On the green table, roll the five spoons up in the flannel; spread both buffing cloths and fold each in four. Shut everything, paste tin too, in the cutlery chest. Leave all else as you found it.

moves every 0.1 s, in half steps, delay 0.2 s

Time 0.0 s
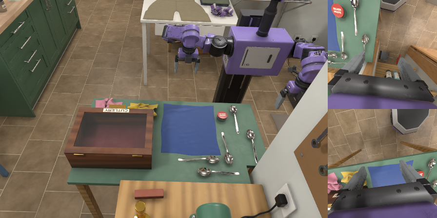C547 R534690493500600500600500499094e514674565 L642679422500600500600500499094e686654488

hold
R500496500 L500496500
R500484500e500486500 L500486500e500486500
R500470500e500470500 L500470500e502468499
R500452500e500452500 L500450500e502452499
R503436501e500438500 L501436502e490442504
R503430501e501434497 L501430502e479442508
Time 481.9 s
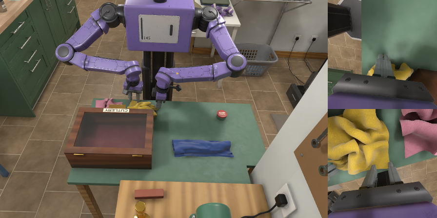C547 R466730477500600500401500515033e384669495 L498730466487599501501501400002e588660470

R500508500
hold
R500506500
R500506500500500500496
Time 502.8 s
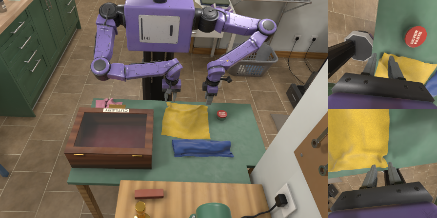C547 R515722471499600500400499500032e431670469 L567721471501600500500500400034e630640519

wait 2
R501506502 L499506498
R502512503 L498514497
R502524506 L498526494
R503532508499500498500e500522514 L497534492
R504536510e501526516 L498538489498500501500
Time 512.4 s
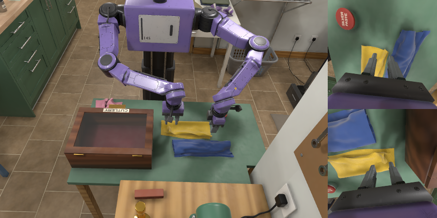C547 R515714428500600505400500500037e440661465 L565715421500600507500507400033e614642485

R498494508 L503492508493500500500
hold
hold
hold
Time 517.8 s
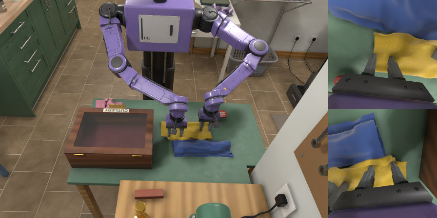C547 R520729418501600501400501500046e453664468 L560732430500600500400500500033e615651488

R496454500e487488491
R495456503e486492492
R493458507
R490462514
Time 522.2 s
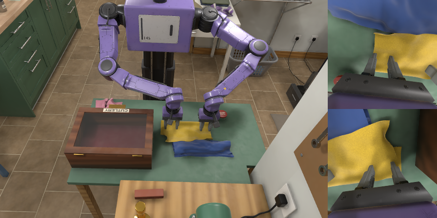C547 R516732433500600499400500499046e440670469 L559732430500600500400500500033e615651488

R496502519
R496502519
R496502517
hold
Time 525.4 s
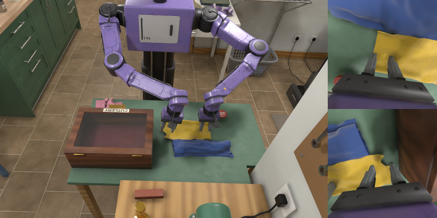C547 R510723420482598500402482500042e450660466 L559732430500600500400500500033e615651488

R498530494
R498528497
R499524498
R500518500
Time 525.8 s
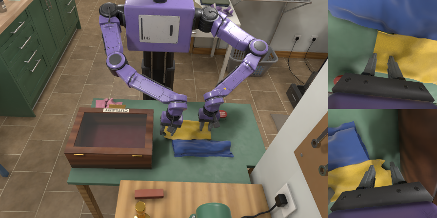C547 R509727418482598501402482500042e452661466 L559732430500600500400500500033e615651488

hold
hold
R500502500
Re502508503
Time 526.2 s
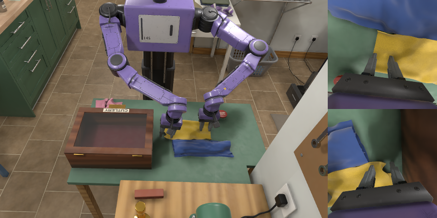C547 R509730418482598500402482500042e452662467 L559732430500600500400500500033e615651488

hold
hold
hold
hold
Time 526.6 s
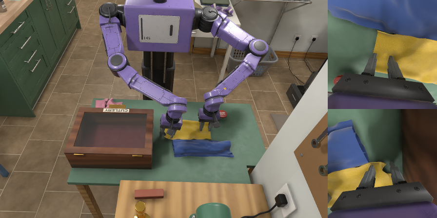C547 R509730418482598500402482500042e453663467 L559732430500600500400500500033e615651488

R500500500499500498494
R502502499499500498483
hold
R503502501498498501471
R503502501
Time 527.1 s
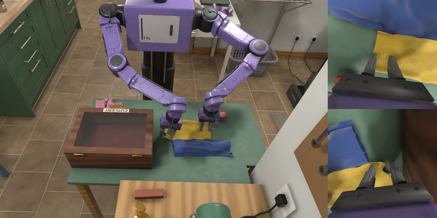C547 R509730418483599500401483500042e452663467 L559732430500600500400500500033e615651488

R503504501500498500493
R503504501500500500500
hold
R503502501
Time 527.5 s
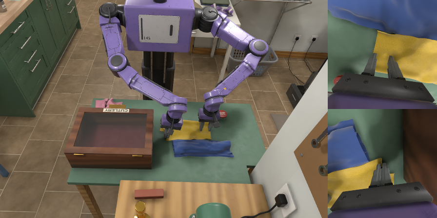C547 R510731418483598499402483499003e453663467 L560732430500600500400500500032e615651488

hold
hold
R500500500500500500495
hold
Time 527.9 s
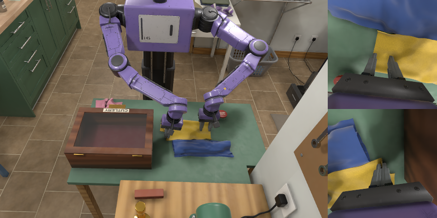C547 R510731418483598499402483500003e453663468 L559732430500600500400500500033e615651488

hold
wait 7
R501492502497500499500
R503480505494500499500
R505464511492500498500
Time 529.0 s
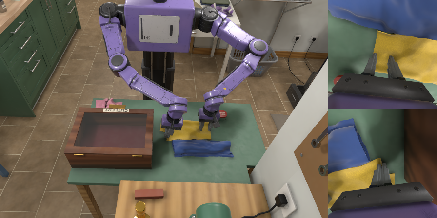C547 R510731418483598499402483500002e453663467 L559732430500600500400500500033e615651488

R507454519489500498500
R509448525488500496500e459494491
R509446530485500495500
R509448532485500495500
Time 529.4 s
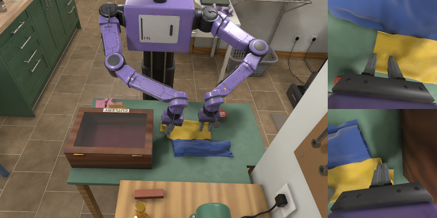C547 R511725420484599493401484500002e448661466 L559732430500600500400500500033e615651488

R511452536483500496500
R511456540484500494500
R512460545483500492500
R512462549481498493500e469494496
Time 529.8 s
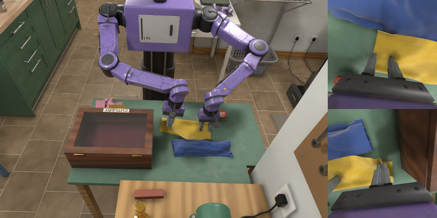C547 R513717426487598484401487502002e442660464 L559732430500600500400500500033e615651488

R513464554481498493500e475496497
R515468557481498493500e480496498
R516474559481498493500e485494498
R516482559481498493500e492494498
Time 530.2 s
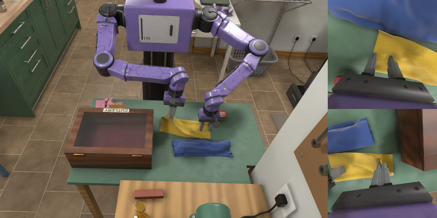C547 R515711434492596474400492502002e437658464 L559732430500600500400500500033e615651488

R517490560481498493500e497498499
R519496566481498493500e503502501
R520502573482498495500e510502501
R521506574482498495500e518506503
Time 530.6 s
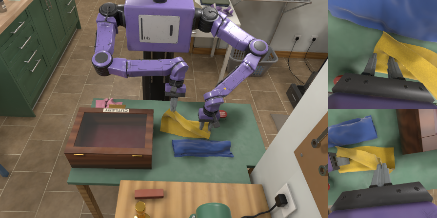C547 R518708443496593464400496501002e436658463 L559732430500600500400500500033e615651488

R520510573483498496500e521508503
R517512560483498496500
R512512545485498495500
R499514517497500499500
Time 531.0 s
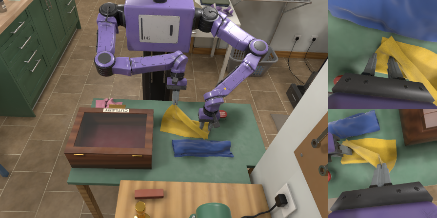C547 R521710455498589455400498500002e439659464 L560732430499600500400499500032e615651488

R487518491509502504500
R474522467521504508500
R467526452527504509500e471510502 L500502500
R467526448527504509500e472512504
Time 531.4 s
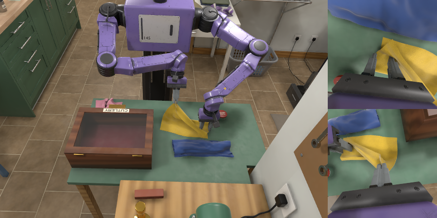C547 R520712455497590456400497501002e439659464 L559732430499600500400499500033e615651488

R469528448526502507500e482514505
R474528448524502508500e490510504
R477528448524502508500e498508504
R477530448524502508500e507508503
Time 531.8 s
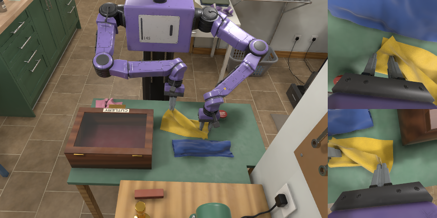C547 R515717447492595470400492502002e436661465 L559732430500600500400500500032e615651488

R478532450524504508500e509508504
R479534452524502508500e515510505
R481536455526502507500
R481534460525500506500
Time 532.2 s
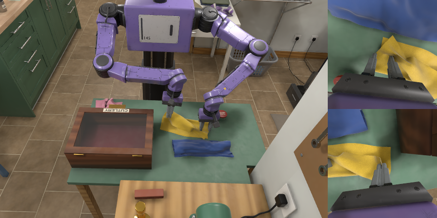C547 R512722439487598483401487502002e437663465 L559732430500600500400500500033e615651488

R484534463522500505500
R486528471518500503500
R490522478514500503500
R494512487508500502500
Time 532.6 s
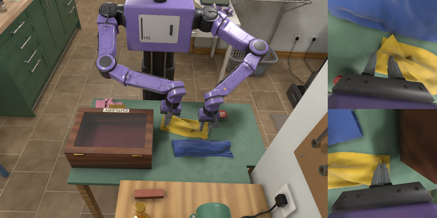C547 R509727433484599496401484500002e440664466 L559732430500600500400500500033e615651488

hold
R499502498
hold
hold
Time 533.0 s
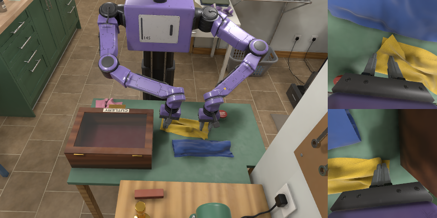C547 R508729431483599500401483500002e442664466 L559732430500600500400500500033e615651488

L500490500
L500480500500500500503
L502468499
L501462497502500499508
L499468491501500497500
L498478482500500493511
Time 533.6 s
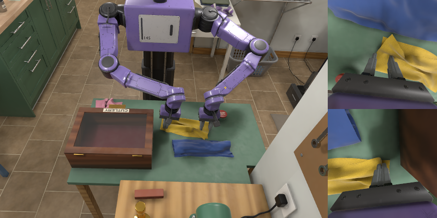C547 R508729431483598500402483500002e442664466 L560729430500600500400500500033e616649489

L497488469500500493500
L498494459500500493500e475506471
L496496457500500493500e472510471
L497498462
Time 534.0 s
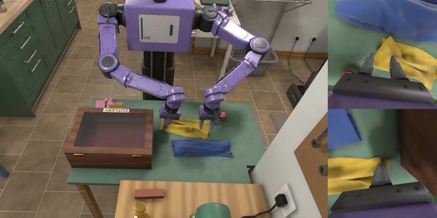C547 R508729431483598500402483500002e442664466 L559725427503600500400503500044e613649485

L497498476
L499498487499500498503
hold
hold
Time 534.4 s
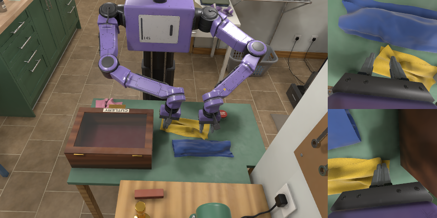C547 R508729431483598500402483500002e442664466 L559725422505600501400505500044e610650482

hold
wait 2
L500506500
L500512500
L499520498
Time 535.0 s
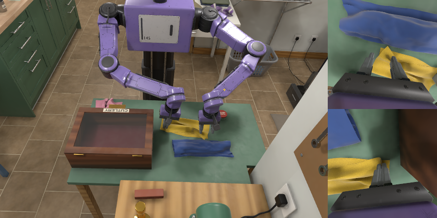C547 R508729431483599500402483500002e442664466 L559725421506600500400506500047e610650482

L499526498
L501524497
L502522499499500503500
hold
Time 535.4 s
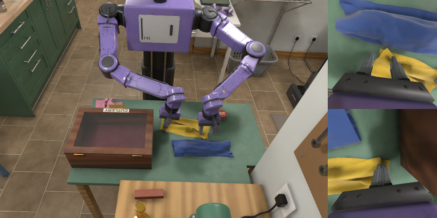C547 R508729431483598500402483500002e442664466 L559728421506600500400506500047e609651482

hold
L500502500
hold
hold
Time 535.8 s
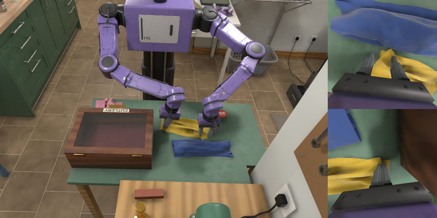C547 R508729431483598500402483500002e442664466 L559730421504600500400504500047e609651482

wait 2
L500500500
L500502500
hold
L500504500
L500504500
L500504500499500498495
L498504501
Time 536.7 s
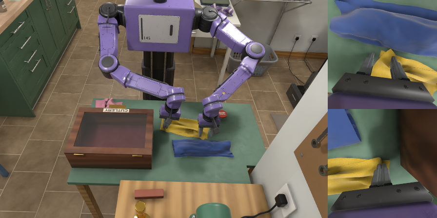C547 R508729431483598500402483500002e442664466 L559730421504600500400504500047e609652482

L496504500500500500494
L493502500
L493502500500500500495
L493502500
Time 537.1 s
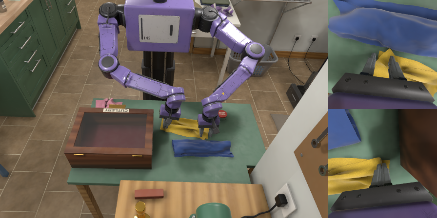C547 R508729431483599500401483500002e442664466 L559731421505600500400505500037e609652482

L493502500500500500494
L493502500
L493502500500500500496
L493504500
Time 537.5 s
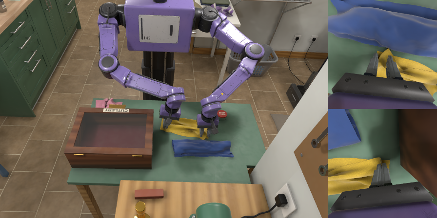C547 R508729431483599500402483500002e442664466 L558731421505600500400505500026e608652481

L493504500500500500495
L493504500
L493504500500500500496
L493502500
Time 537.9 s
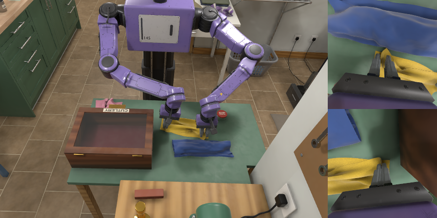C547 R508729431483599500401483500002e442664466 L557731421505600500400505500017e608652481

L493502500500500500497
L491504501
L493504500502500499495
L494502502502500499495
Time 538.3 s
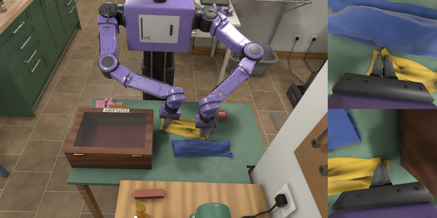C547 R508729431483598500402483500002e442664466 L556732421505600500400505500009e607652480

L494502502
L496504500500500500500
hold
hold
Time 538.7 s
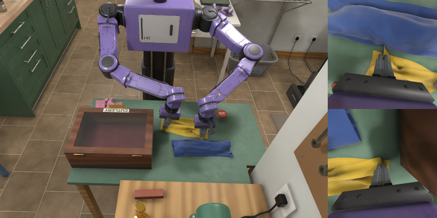C547 R508729431483599500401483500002e442664466 L555732421505600500400505500003e606652479

hold
R501490502497500499500 L500492507496500500500
R500480504493500497500 L501480513492500503500
R503464508485500495500e471492495 L504462521484500505500
R503452512480500494500e465488494 L508444528478500507500
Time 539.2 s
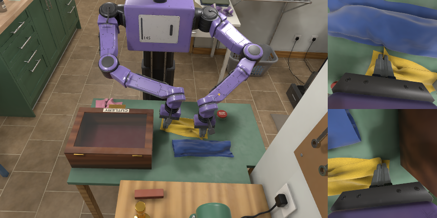C547 R508728431483599499401483500002e441663466 L554731421505600499400505500002e608652480

R505442516476500492500e462484493 L510434534475500506500
R506436517476500492500e464478492 L512428537475500506500
R507432519477500491500e469476492 L514426541477500505500
R507432519479498492500e473474491 L516428544481500503500
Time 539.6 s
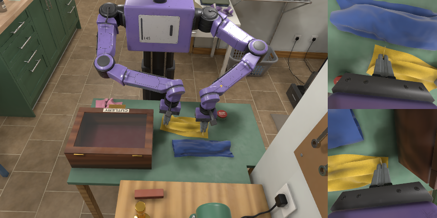C547 R509721433487598488401487501002e435661465 L556723425502599488400502499002e616647488

R508430521480498491500e477470491 L520428546481500500500
R511430521480498491500e482466490 L520428546483500499500
R510428520480498491500e487468491 L520426542483500499500
R510426515480498491500e487466491 L516426537483500499500
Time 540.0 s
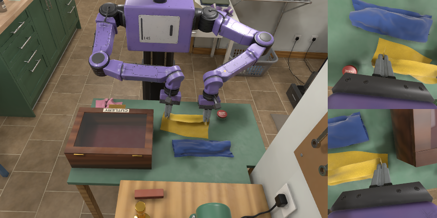C547 R510710436492597476400492502002e431657463 L558711432500597476400500499003e623643499

R508422512484498494500e492462491 L514424529486500500500
R507422507488498496500e496458490 L513422525488500500500
R506418506489498498500e501454490 L512418519492500498500
R506418506489498498500e504450491 L511418517493500500500
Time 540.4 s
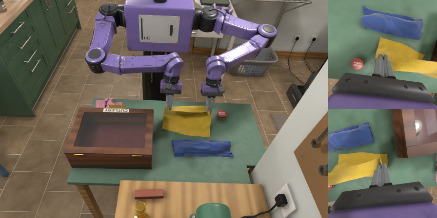C547 R512698439497594466400497501002e430651462 L561699438500594467400500499003e628639508

R506414506489500498500e502448492 L510414515493502500500
R505412504492500498500e500444493 L509414513493500500500
R504416502492500498500e501446494 L506416510494500499490
R504424502e500450496 L504424507494500499500
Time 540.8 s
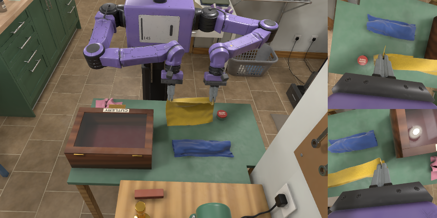C547 R513685440499592461400499501002e430643460 L562686441500593463400500500003e629635513

R503436501494500499500e501458497 L504438502
R502450499494500499500 L503452501
R500468500 L503470501497500499500
hold
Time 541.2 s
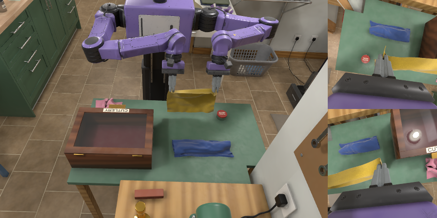C547 R514673440500591458400500500002e431636460 L563674442500592460400500500002e630634514

hold
L500498500
hold
hold
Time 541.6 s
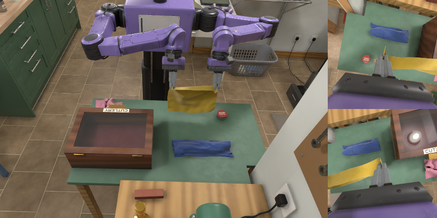C547 R514670440500590456400500500002e431634460 L563671442500591459400500499002e630633514

hold
hold
hold
R498514497503500501500 L500512496502500499500
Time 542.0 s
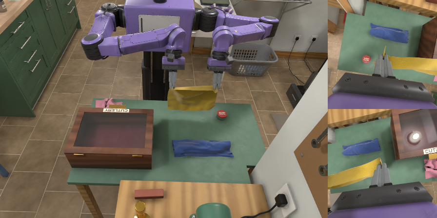C547 R514670440500590456400500500002e431634460 L563671442500591459400500499002e630633514

R497528492507500500500 L497528492504500500500
R495548484512500500500 L495550482509500499500
R494562475514500500500e495554503 L493564474512502500500
R492574469517498501500e496562505 L493576467514502500500
